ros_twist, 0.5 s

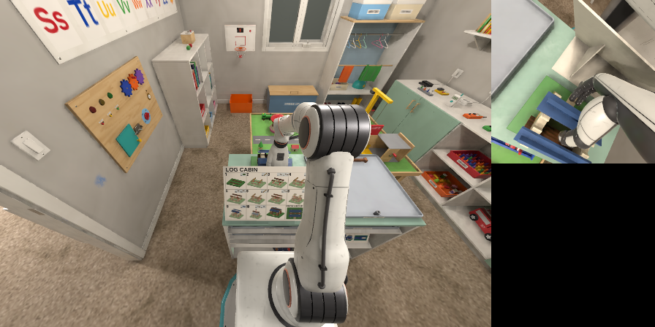R 659 -31 136, 60 -1 -80, -80 3 -60, 82, tips 21 15 177, 34 118 178, 9 118 178, -14 59 86, -31 57 77. Base. Head 0 48. Camera 21 157 842, 67 0 -74, 0 -100 0

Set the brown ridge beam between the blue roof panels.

twist: {linear: {x: 0.000, y: 0.000, z: 0.000}, angular: {x: 0.00, y: 0.00, z: 0.00}}
gripper: {position: 0.111}
thumb: {thumb_x: 0.000, thumb_y: -0.017, thumb_z: 0.000}
index: {index_x: 0.000, index_y: 0.018, index_z: 0.000}
middle: {middle_x: 0.000, middle_y: 0.017, middle_z: 0.000}
ring: {ring_x: 0.000, ring_y: 0.001, ring_z: 0.009}
little: {little_x: 0.002, little_y: -0.003, little_z: 0.011}
cmd_vel: {linear: {x: 0.000, y: 0.000}, angular: {z: 0.000}}
head: {pan: 0.00, tilt: 0.00}
